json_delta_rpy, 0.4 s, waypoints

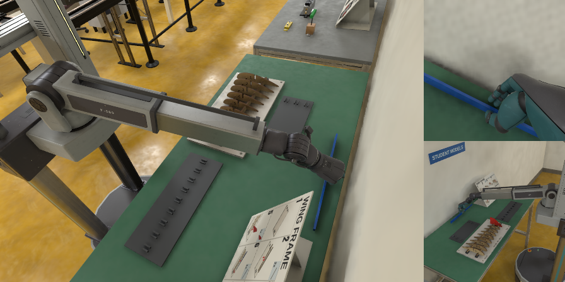R 911 202 17, 0 38 -93, 100 -3 -1, 17, tips 15 32 121, 24 63 123, 6 63 123, -8 32 78, -18 32 70. Base. Camera 841 -403 794, -36 58 -74, 91 41 -12

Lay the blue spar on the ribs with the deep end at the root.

{"arm": {"position": {"x": 0.3, "y": -0.1, "z": -9.4}, "rotation": {"roll": 0.0, "pitch": 0.0, "yaw": 0.5}, "grip": 0.16, "thumb": {"thumb_x": 0.0, "thumb_y": 2.0, "thumb_z": 0.0}, "index": {"index_x": 0.0, "index_y": -2.5, "index_z": -0.5}, "middle": {"middle_x": 0.0, "middle_y": -2.5, "middle_z": 0.0}, "ring": {"ring_x": -0.1, "ring_y": -0.6, "ring_z": -0.6}, "little": {"little_x": 0.2, "little_y": 0.6, "little_z": 0.2}}, "base": {"forward": 0.5, "left": -0.4, "turn_left": 0.0}}
